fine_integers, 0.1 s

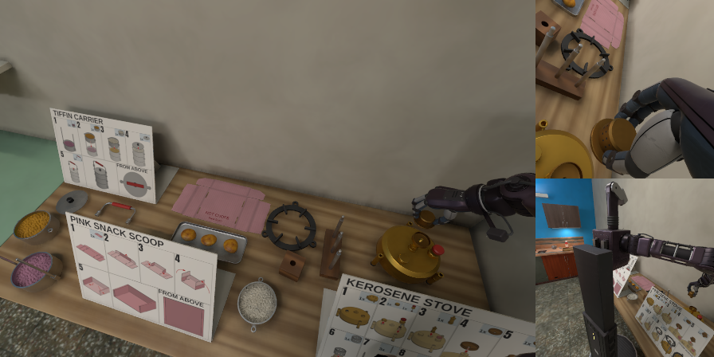R 405 -439 261, 3 -9 -100, 67 74 -4, 29, tips 13 20 104, 20 61 105, 5 61 105, -9 35 48, -18 35 43. Base. Camera 123 -11 818, 62 -5 -78, -8 -100 0
40454,-43933,26090,10973,28765,-1048,2932,1274,1954,10432,2030,6144,10539,482,6148,10495,-869,3511,4752,-1806,3474,4261,0,0,0

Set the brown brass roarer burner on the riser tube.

39320,-47122,23027,11501,29010,-381,1435,1386,3251,10108,1952,5341,10320,478,5534,10273,-887,3526,4744,-1749,3402,4325,-1,13,0
